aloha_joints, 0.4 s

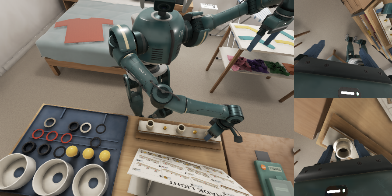R joints 78 -9 -83 46 -105 88 43, 541 67 59, 1 -1 -100, 20 -98 1, 68. L joints 149 63 -112 102 -57 115 -139, 351 332 401, 0 0 -100, 0 -100 0, 110. Torso joints 435. Base. Camera 609 -397 736, -50 31 -81, 45 89 7
[2.596, 1.092, -1.948, 1.773, -0.999, 2.009, -2.419, 1.00, 1.369, -0.150, -1.451, 0.807, -1.834, 1.543, 0.744, 0.62, 0.435, 0.000, 0.000, 0.000]

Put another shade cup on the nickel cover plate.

[2.596, 1.092, -1.948, 1.773, -0.999, 2.009, -2.418, 1.00, 1.377, -0.149, -1.447, 0.813, -1.831, 1.552, 0.748, 0.62, 0.435, 0.000, 0.000, 0.000]
